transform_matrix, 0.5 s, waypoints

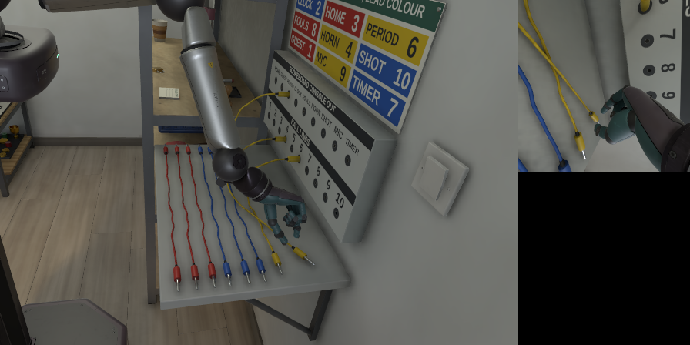R 662 -197 48, 26 -49 -83, 90 43 3, 13, tips 15 27 124, 15 67 125, 6 43 74, -9 41 66, -21 39 60. Base. Camera 350 -807 607, 28 81 -51, 96 -25 13
matrix: -0.336 0.904 0.263 0.662 0.758 0.426 -0.494 -0.197 -0.559 0.033 -0.829 0.048; gripper: 0.013; thumb: 0.015 0.027 0.124; index: 0.015 0.067 0.125; middle: 0.006 0.043 0.074; ring: -0.009 0.041 0.066; little: -0.021 0.039 0.060
base: 0.000 0.000 0.000

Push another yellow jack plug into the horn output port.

matrix: -0.363 0.882 0.300 0.680 0.676 0.471 -0.566 -0.198 -0.641 -0.003 -0.768 0.037; thumb: 0.015 0.026 0.125; middle: 0.006 0.044 0.074; ring: -0.009 0.040 0.065
